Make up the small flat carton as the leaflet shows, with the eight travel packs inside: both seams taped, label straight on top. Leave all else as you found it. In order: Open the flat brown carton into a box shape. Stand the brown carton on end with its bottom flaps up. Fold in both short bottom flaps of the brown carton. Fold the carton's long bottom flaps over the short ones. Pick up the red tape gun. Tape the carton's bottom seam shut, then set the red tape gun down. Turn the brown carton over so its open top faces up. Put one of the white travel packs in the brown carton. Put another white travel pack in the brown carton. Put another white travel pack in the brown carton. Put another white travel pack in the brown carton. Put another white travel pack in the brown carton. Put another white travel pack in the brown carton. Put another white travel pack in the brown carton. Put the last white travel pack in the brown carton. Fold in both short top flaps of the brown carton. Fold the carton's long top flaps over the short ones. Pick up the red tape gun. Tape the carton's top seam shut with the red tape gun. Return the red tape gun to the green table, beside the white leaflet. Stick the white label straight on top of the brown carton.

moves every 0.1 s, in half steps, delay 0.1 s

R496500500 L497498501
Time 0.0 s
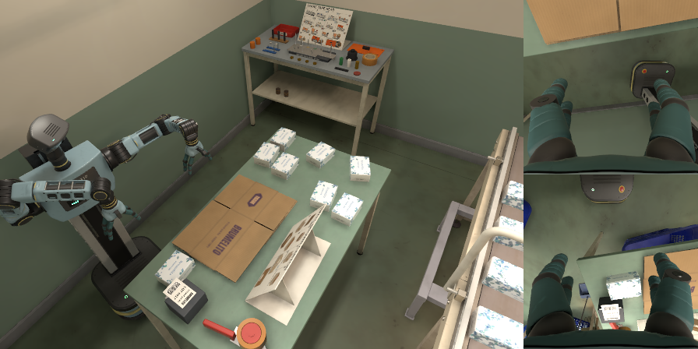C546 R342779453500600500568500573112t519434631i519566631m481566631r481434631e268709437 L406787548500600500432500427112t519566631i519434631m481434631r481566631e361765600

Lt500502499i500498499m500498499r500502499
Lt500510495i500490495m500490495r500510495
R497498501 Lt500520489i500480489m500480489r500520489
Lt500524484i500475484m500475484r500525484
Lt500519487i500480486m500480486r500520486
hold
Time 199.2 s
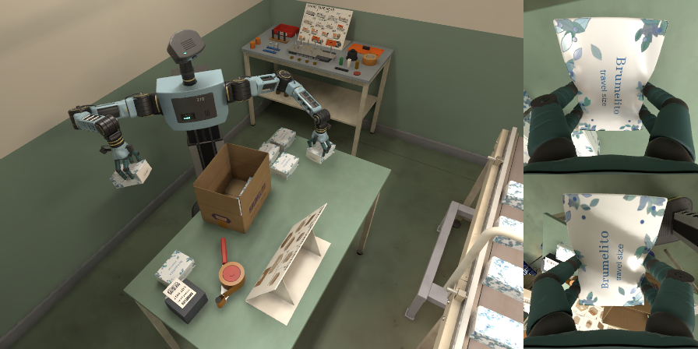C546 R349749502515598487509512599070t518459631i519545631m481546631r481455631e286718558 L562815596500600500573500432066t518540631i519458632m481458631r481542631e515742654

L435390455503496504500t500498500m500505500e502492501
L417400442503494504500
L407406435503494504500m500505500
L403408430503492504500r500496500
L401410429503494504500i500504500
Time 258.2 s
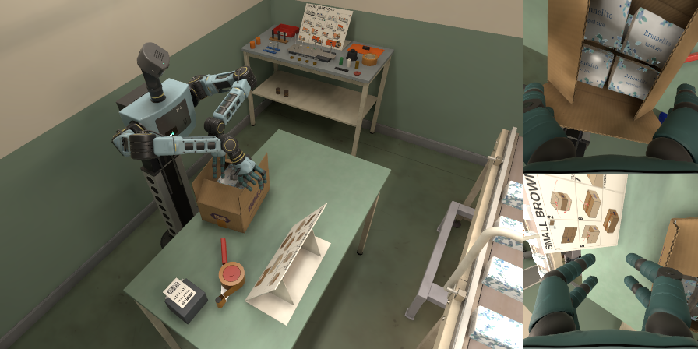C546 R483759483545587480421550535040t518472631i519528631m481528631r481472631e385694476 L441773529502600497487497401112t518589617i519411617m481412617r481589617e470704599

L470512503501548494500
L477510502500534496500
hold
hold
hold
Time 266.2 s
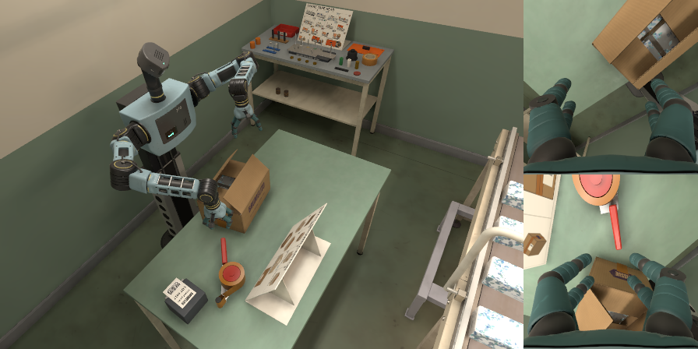C546 R443782450504599509400503502050t518467631i519533631m481533631r481467631e367712458 L472749562507599489405503469108t519562631i519438632m481438631r481562631e471707643

R490604433504478506500 L554500580497552492500
R491612469 L550500585497552492500
R493618501 L547500585497552492500
R494594517498496499500 L546502587497552492500
R497558516 L545502585497550492500
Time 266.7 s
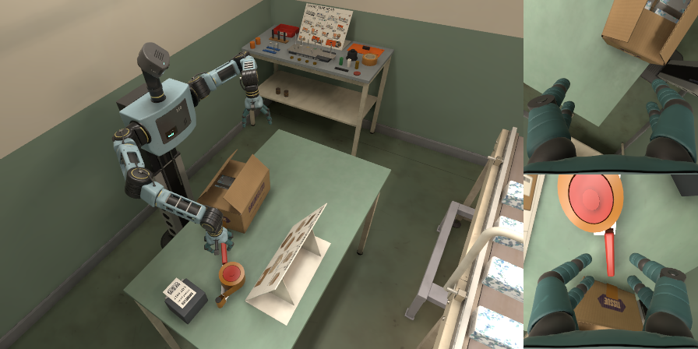C546 R442805438498599513401499488050t518467631i519533631m481533631r481467631e376727460 L484748579508598484401509508109t519563631i519437631m481437631r481563631e464716661

L533502565499538493500
L518500540500524496500
hold
hold
hold
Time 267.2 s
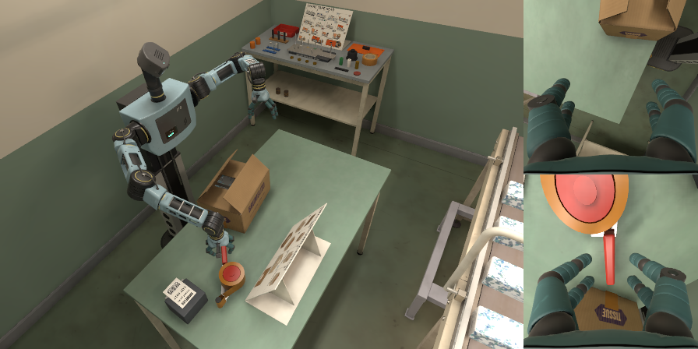C546 R442810440498599512401500487050t518467631i519533631m481533631r481467631e376728460 L490749589507598481405512528109t519563631i519437631m481437631r481563631e459719667

hold
R501530503t500504500i500496500m500496500r500504500 L497500501
R503560504t500505499i500493499m500493499r500507499
R503580504500498500500t500516496i500476494m500476493r500524494
R501582503t500506499i500491498m500491498r500509498
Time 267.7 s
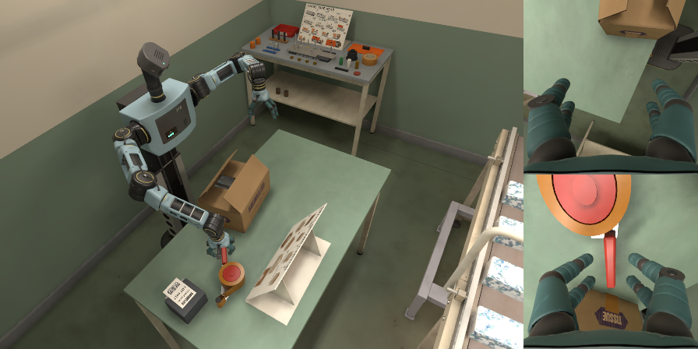C546 R442814440498599512401500487044t518470631i519530631m481530631r481470631e377731461 L489749589507598481405512528109t519563631i519437631m481437631r481563631e459719667

R499568502t500497501i500504501m500505501r500496501
R496554503
R497534501i500509502m500509502
hold
R497506501
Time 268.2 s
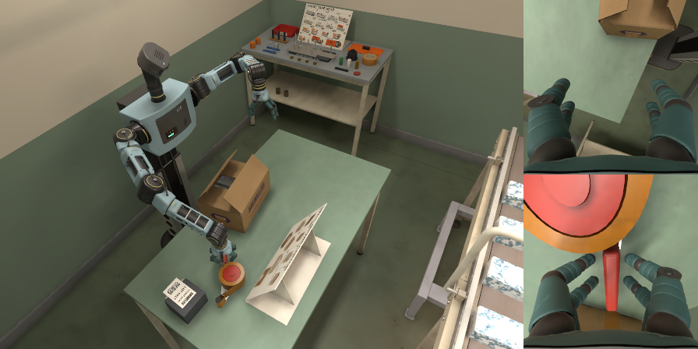C546 R443827440498599513401500487040t518472631i519527631m481528631r481473631e382739465 L490749588507598481405512528109t519563631i519437631m481437631r481563631e459719667

hold
hold
Rt500505500i500495500m500495500r500505500
hold
Rt500505500m500495500r500505500
Rt500505500i500495500m500495500r500505500
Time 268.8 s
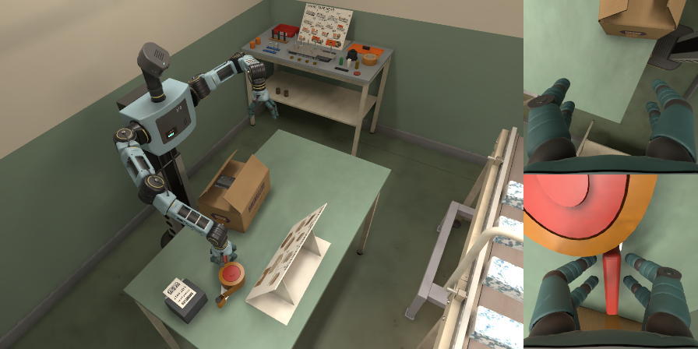C546 R443828440498599512401500487035t518475631i519526631m481526631r481475631e382740465 L490749589507598481405512528109t519563631i519437631m481437631r481563631e459719667

Rt500505500i500495500m500495500r500505500
Rt500505500m500495500r500505500
Rt500505500i500496500m500495500r500505500
Rt500505500i500496500m500495500r500505500
Rt500505500i500496500m500501500r500505500
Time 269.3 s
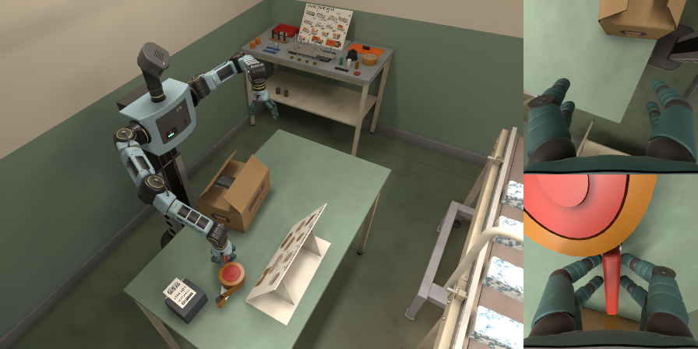C546 R443828440498599512401500487022t518482631i519520631m481520631r481481631e382740465 L490749589507598481405512528109t519563631i519437631m481437631r481563631e459719667

Rt500499500i500501500m500501500r500502500
Rt500512495i500482493m500480492r500518492
Rt500524487i500464479m500462478r500534479
Rt500531480i500454466m500453465r500543466
Rt500530481i500456467m500455466
Rr500542468
Rt500529482
hold
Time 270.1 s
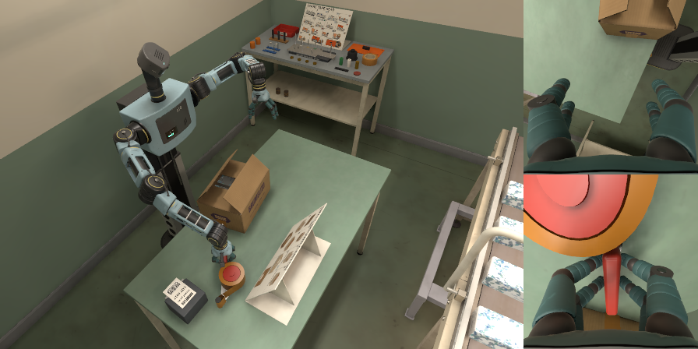C546 R443828440498599512401500486015t518486630i519517630m481517631r481486630e382740465 L490749588507598481405512528109t519563631i519437631m481437631r481563631e459719667

hold
R497488501
R497474501
R497452496
R499432488e495460488
R496412485
R489398486
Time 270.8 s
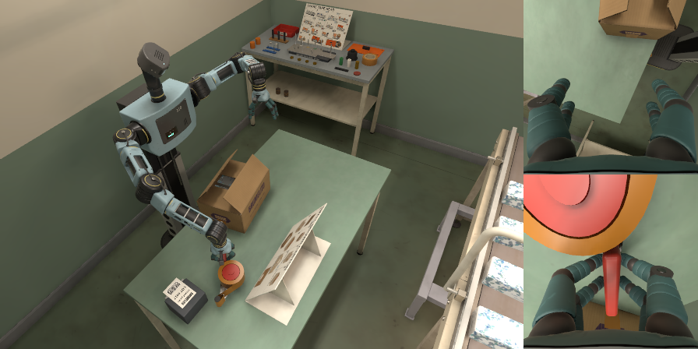C546 R443821439498599513401500487015t518486630i519517630m481517630r481486630e381737463 L490749588507598481405512528109t519563631i519437631m481437631r481563631e459719667

R472388498
R453382510
R430382521
R411384528
R398388530
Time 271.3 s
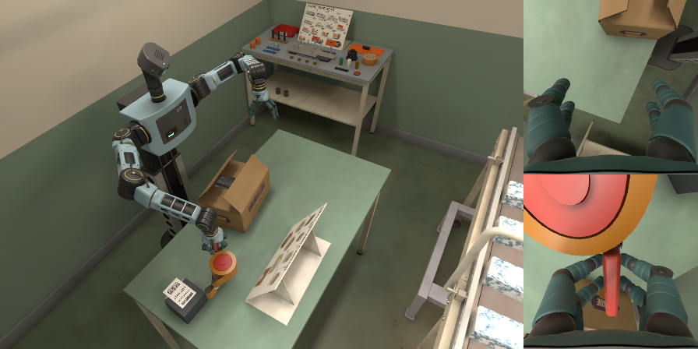C546 R436800439498599513401500487015t518486630i519517630m481517630r481486630e369723457 L490749588507598481405512528109t519563631i519437631m481437631r481563631e459719667

R391392531e374452485
R389396530
R388396528
R390396524
R391392522
